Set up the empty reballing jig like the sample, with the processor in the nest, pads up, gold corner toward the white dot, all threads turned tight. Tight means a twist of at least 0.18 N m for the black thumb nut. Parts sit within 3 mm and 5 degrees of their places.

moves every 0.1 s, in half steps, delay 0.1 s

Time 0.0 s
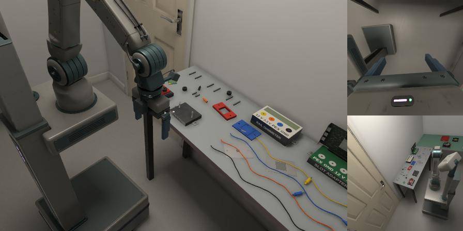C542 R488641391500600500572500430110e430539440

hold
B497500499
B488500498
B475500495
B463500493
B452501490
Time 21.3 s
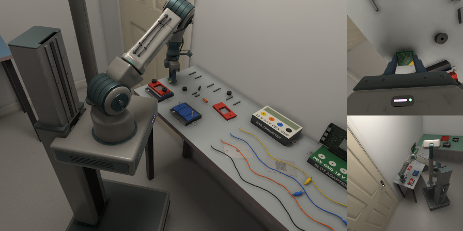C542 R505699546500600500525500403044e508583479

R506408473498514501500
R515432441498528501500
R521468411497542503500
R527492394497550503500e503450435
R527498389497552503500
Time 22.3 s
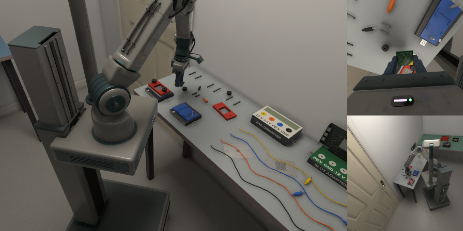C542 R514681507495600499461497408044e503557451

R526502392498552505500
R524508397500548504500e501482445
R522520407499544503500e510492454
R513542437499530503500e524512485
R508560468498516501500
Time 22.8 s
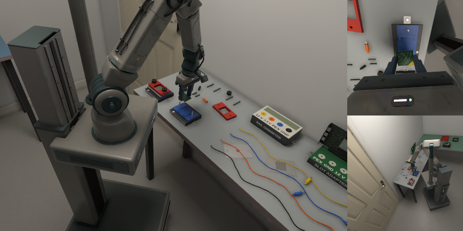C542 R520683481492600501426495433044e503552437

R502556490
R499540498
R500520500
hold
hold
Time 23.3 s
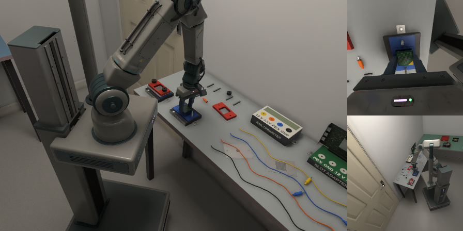C542 R521694477492600501421494438044e509557442

hold
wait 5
R500504500
R498510501503498501500
R500512500
R502508499
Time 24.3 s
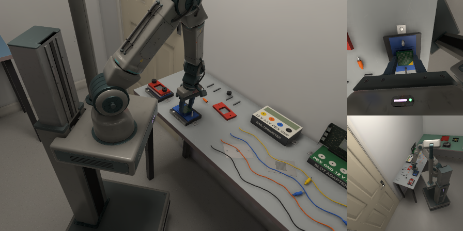C542 R521695477491600501422494438044e509558442

R504504498499500498500
R502502499498500496500
R502502499499500494500
R500502500499500492500
R499504498500500489500
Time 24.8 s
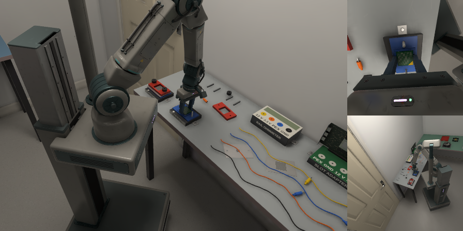C542 R522697477493600501422496438044e509558444

R498504501500500489500
R500502500499500492500
hold
hold
hold
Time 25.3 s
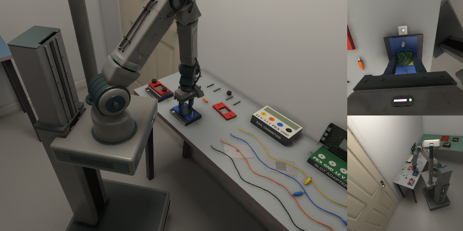C542 R521697477500600500422500438044e505557449

R500500500501500502510
R500500500501500502508
R500500500500500500500
hold
hold
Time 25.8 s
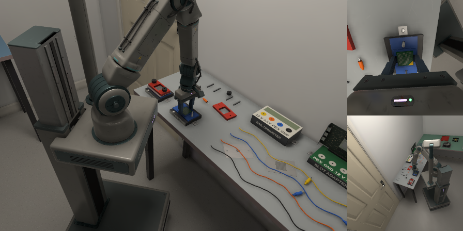C542 R522697477500600500422500438052e505557449

R499500498
hold
hold
hold
R500480500
R502456499
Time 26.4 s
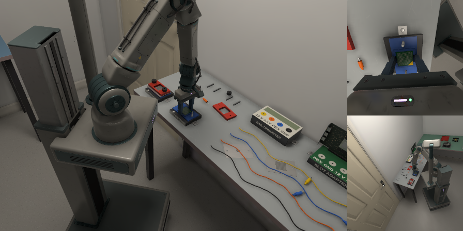C542 R521697477500600500422500438052e505557449

R512428492500498500500
R524418480500494500500
R553438461500490500500
R574470440500484500500e520496432
R588494432501482502500
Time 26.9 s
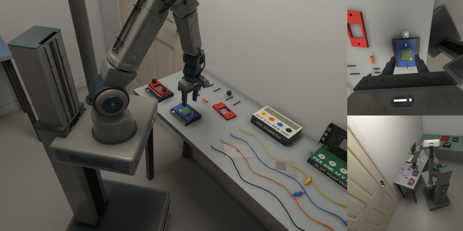C542 R526682473500600500424501435052e498549436

R591500428500480500500
R590500431500480500500
R589502429500480500500
R591502428500482500500
R589500429499482498500
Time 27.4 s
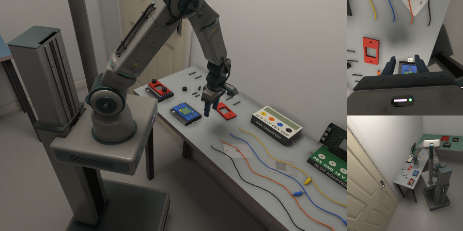C542 R549681455499600501436500423052e508553421

R588500432499480498500
R590500431499480498500
R591502428500482500500e535538447
R589500429500482500500e535540447
R587500430500482500500e535542451
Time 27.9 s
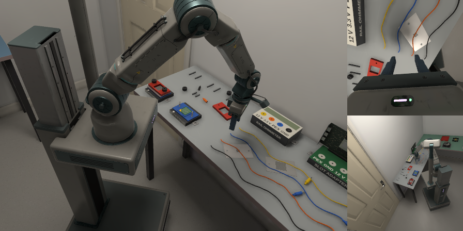C542 R571681437500600501450500413052e517561408

R588500432499480498500e533544457
R590502431499480498500
R589502429499480498500
R589500429500482500500
R588502432500482500500
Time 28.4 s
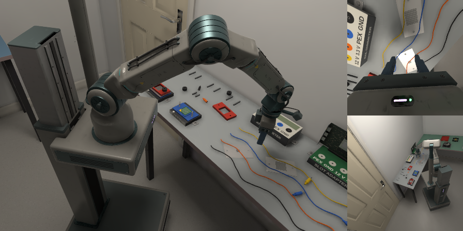C542 R594681419500600500466500406052e526573396

R581512437499484498500
R567522448499486498500
R541528468499490498500
R518528487
R502520499
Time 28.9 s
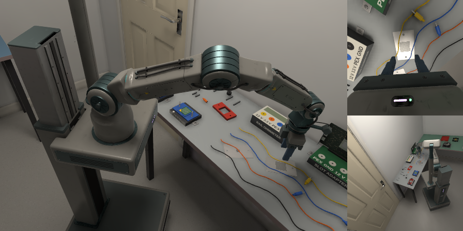C542 R612685405499600501479501402052e534588391

hold
R500500500
hold
hold
hold
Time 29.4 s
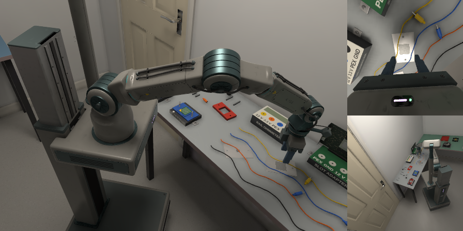C542 R612687405500600500479500402052e535590391

R503516501500500500536
R505532502
R503552503
R500558500e516538493
R497556499e514536492
R499544498500500500500
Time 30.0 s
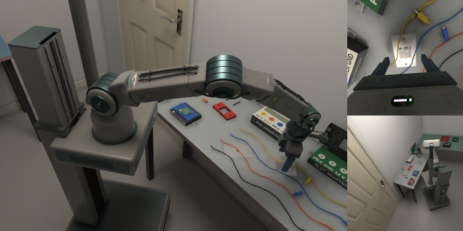C542 R613696405500600500479500402088e537595391

R501530502
R501518502
hold
R499502498
hold
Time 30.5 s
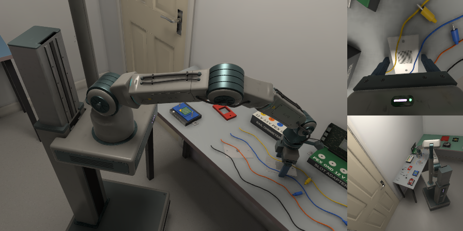C542 R613703405500600500479500402088e539600391

hold
hold
R499500498500500500482
hold
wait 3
R501500502500500500495
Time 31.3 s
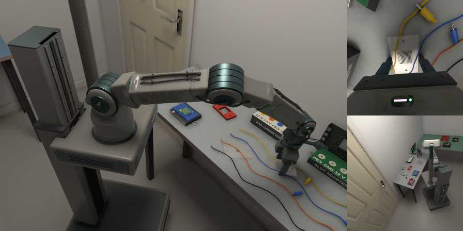C542 R613703405500600500479500402073e539600391

hold
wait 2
R500494500
R500484500
R500474500
R499462498
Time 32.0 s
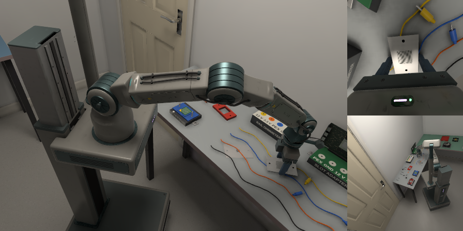C542 R613701405500600500479500402073e539599391

R500436500
R497412503500496500500
R472412521501480502500
R446432542501460502500
R423462559500442500500
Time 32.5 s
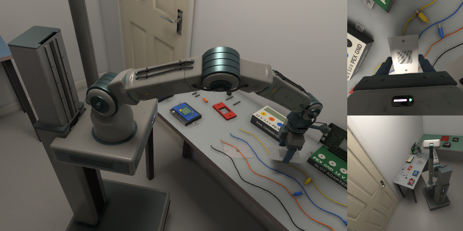C542 R610684408499600500488500401073e534588391

R410484569500432500500e461440496
R406498573500428500500e465452496
R406498573501428502500
R406498573501428502500
R404498574501428502500
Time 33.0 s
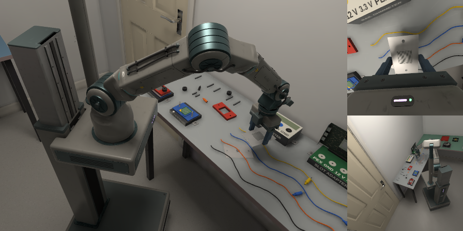C542 R587681425500600500547500412073e524573391

R404500574500428500500
R406498573500428500500
R406498573500428500500e485480511
R406498573501428502500e488484512
R408498572501428502500e491486519
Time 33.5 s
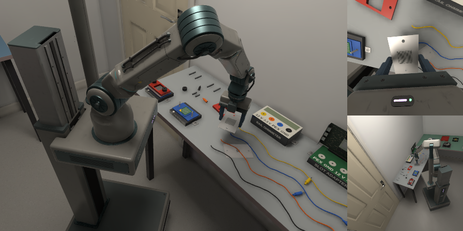C542 R563681444500600499590499457073e519565395

R406498573501428502500e494486527
R406500573502428499500e498490529
R406500573502428499500
R406498573500428500500
R406500573501430502500
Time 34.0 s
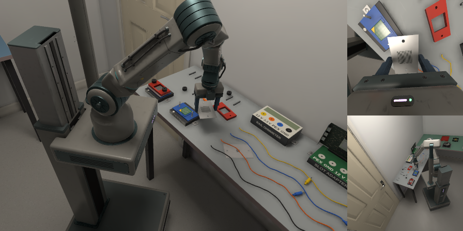C542 R539681463501600500598499520073e517562402

R413512565501434502500
R426524555501444502500e525520546
R454532534500466500500e525524537
R481532515500486500500e520520524
R496520502
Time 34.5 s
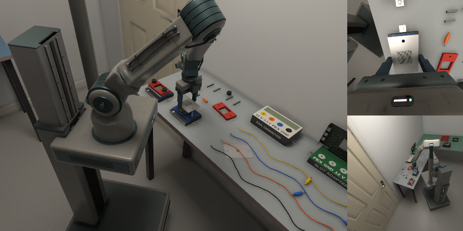C542 R522686476500600499579500561073e522565414

hold
hold
hold
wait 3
R500506500
R502512499503500501500
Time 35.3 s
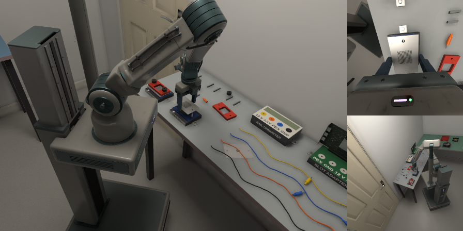C542 R522688476500600499579500562073e523566415

R502516499
R501516497
R497524499
R498532501
R500530500
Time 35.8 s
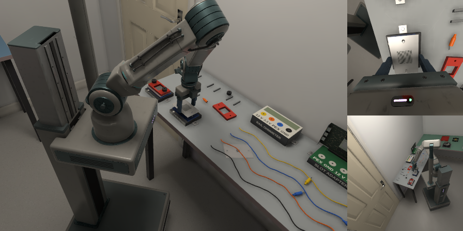C542 R522693476500600501579500562073e525568416

R500520500
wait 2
R500500500
hold
R500500500500500500510
hold
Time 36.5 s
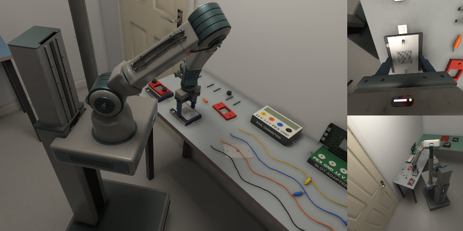C542 R522697476500600501579500562073e527571419

hold
hold
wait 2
R500480500
R504456498
R516430502e472466462
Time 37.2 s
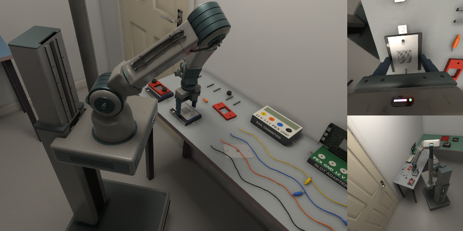C542 R522694476500600501579500562083e526570418

R536420506500504500500e474472457
R568442515500506500500e496498467
R595474521500508500500e521526484
R611498522500510500500e539544498
R613502521497510499500e540546506
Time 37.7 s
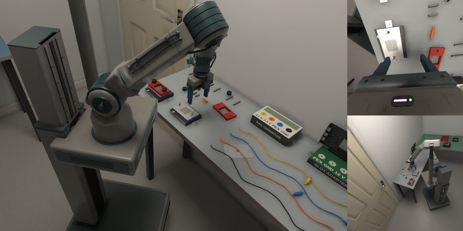C542 R537681479500600501581500558083e524567411

R613502521499510498500
R611502522499510498500
R603512519500510500500
R585522519500508500500
R553530511
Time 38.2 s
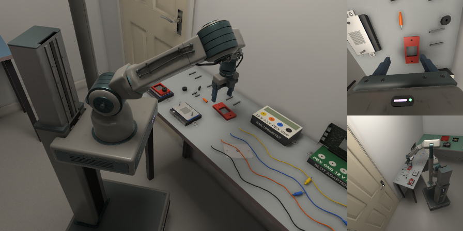C542 R564683484499600500586501551083e533580413

R522528505
R502518499
hold
hold
hold
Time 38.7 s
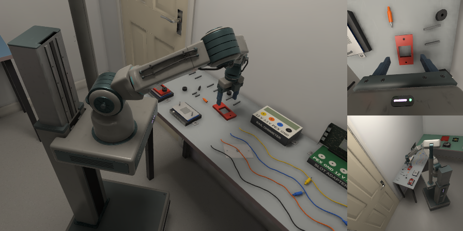C542 R569687485500600500587500550083e537585416

hold
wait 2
R500516500499500498489
R500532500
R499550498e515530509
R501556497e517536508
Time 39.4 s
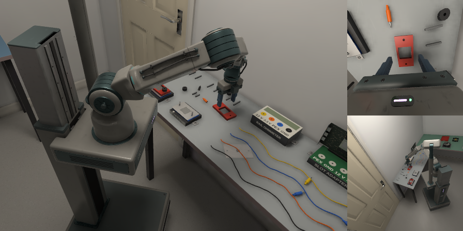C542 R569691485500600500587500550072e537586417

R499552498e515532509
R500540500e510524508
R500526500
R500516500
R500508500
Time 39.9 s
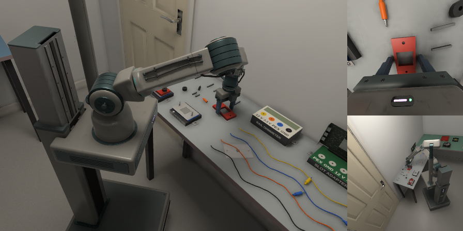C542 R569702485500600500587500550072e540593419

hold
hold
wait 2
R499500498498500501480
hold
R500500500500500500500
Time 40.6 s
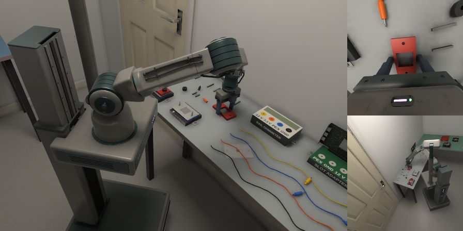C542 R569703485500600499587500550057e541594419

hold
R500500500500500500494
hold
hold
R500480500
R500456500
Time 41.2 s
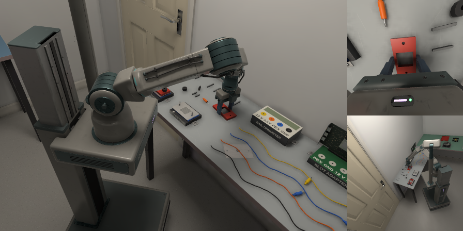C542 R569703485500600499587500550057e541594419

R500426500
R496408500
R472410495500498500500e470442476
R443426491500496500500
R416458483500492500500
